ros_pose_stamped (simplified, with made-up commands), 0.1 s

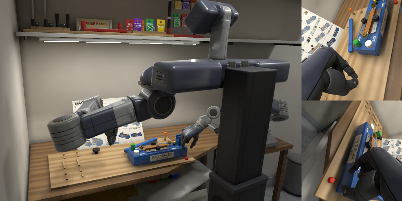R 356 -169 88, 30 -6 -95, 18 98 0, 17, tips 15 24 124, 15 67 125, 6 43 74, -11 40 66, -21 39 60. L 408 243 175, 0 0 -100, -59 80 -1, 0, tips 14 -39 124, 17 -50 125, 7 -44 68, -10 -41 61, -22 -40 55. Base. Camera -608 642 657, 83 -49 -25, -50 -86 3
right_pose: {position: {x: 0.3559, y: -0.1688, z: 0.0875}, orientation: {x: 0.091, y: 0.984, z: -0.015, w: 0.153}}
right_gripper: {position: 0.0167}
right_thumb: {thumb_x: 0.0153, thumb_y: 0.0235, thumb_z: 0.1241}
right_index: {index_x: 0.0153, index_y: 0.0670, index_z: 0.1253}
right_middle: {middle_x: 0.0059, middle_y: 0.0434, middle_z: 0.0737}
right_ring: {ring_x: -0.0105, ring_y: 0.0400, ring_z: 0.0660}
right_little: {little_x: -0.0214, little_y: 0.0390, little_z: 0.0596}
left_pose: {position: {x: 0.4084, y: 0.2427, z: 0.1747}, orientation: {x: -0.313, y: 0.950, z: -0.003, w: 0.001}}
left_gripper: {position: 0.0000}
left_thumb: {thumb_x: 0.0138, thumb_y: -0.0391, thumb_z: 0.1240}
left_index: {index_x: 0.0174, index_y: -0.0504, index_z: 0.1250}
left_middle: {middle_x: 0.0065, middle_y: -0.0442, middle_z: 0.0681}
left_ring: {ring_x: -0.0098, ring_y: -0.0414, ring_z: 0.0610}
left_little: {little_x: -0.0217, little_y: -0.0405, little_z: 0.0550}
base: {forward: 0.0000, left: 0.0000, turn_left: 0.000}

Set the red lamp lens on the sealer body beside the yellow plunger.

right_pose: {position: {x: 0.3556, y: -0.1696, z: 0.0622}, orientation: {x: 0.061, y: 0.984, z: -0.012, w: 0.166}}
right_gripper: {position: 0.0142}
right_thumb: {thumb_x: 0.0151, thumb_y: 0.0252, thumb_z: 0.1242}
right_index: {index_x: 0.0153, index_y: 0.0640, index_z: 0.1253}
right_middle: {middle_x: 0.0057, middle_y: 0.0433, middle_z: 0.0737}
right_ring: {ring_x: -0.0095, ring_y: 0.0400, ring_z: 0.0660}
right_little: {little_x: -0.0211, little_y: 0.0390, little_z: 0.0602}
left_pose: {position: {x: 0.4045, y: 0.2637, z: 0.1791}, orientation: {x: -0.362, y: 0.932, z: 0.000, w: -0.002}}
left_thumb: {thumb_x: 0.0149, thumb_y: -0.0427, thumb_z: 0.1231}
left_index: {index_x: 0.0177, index_y: -0.0479, index_z: 0.1241}
left_middle: {middle_x: 0.0065, middle_y: -0.0443, middle_z: 0.0681}
left_ring: {ring_x: -0.0098, ring_y: -0.0414, ring_z: 0.0613}
left_little: {little_x: -0.0215, little_y: -0.0405, little_z: 0.0548}
base: {forward: -0.0001, left: -0.0001, turn_left: 0.000}
